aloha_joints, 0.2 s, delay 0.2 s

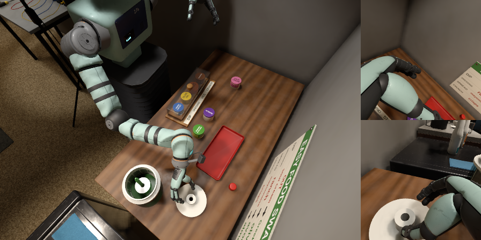R joints 37 28 -8 73 16 -105 156, 607 -441 57, 59 -15 -80, -24 -97 0, 49, tips 12 9 104, 18 70 105, 4 70 105. L joints 127 47 -75 118 110 -109 -142, 432 -30 452, 57 -65 -51, -57 -76 32, 81, tips 13 10 103, 18 -89 104, 3 -89 105. Torso joints 293. Camera 667 -538 778, -29 43 -86, 86 51 -4
[2.212, 0.816, -1.308, 2.058, 1.917, -1.897, -2.486, 1.00, 0.013, 0.010, 0.103, 0.018, -0.089, 0.104, 0.003, -0.089, 0.105, 0.648, 0.487, -0.147, 1.273, 0.274, -1.827, 2.721, 0.60, 0.012, 0.009, 0.104, 0.018, 0.070, 0.105, 0.004, 0.070, 0.105, 0.293]

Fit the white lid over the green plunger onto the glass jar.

[2.212, 0.817, -1.308, 2.058, 1.918, -1.898, -2.485, 1.00, 0.013, 0.010, 0.103, 0.018, -0.089, 0.104, 0.003, -0.089, 0.105, 0.696, 0.485, -0.199, 1.106, 0.225, -1.684, 2.730, 0.60, 0.012, 0.009, 0.104, 0.018, 0.071, 0.105, 0.004, 0.070, 0.105, 0.293]
